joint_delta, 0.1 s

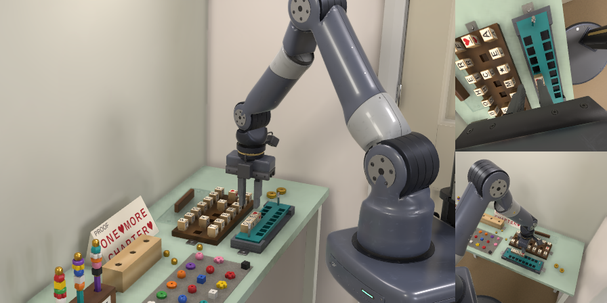R joints 75 47 94 0 39 -117, 173 -420 73, 0 0 -100, -67 75 0, 27. Torso joints 532. Base. Camera 940 1095 836, -40 -85 -35, -91 42 2

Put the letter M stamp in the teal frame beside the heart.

R488531437500532511500 B500500500
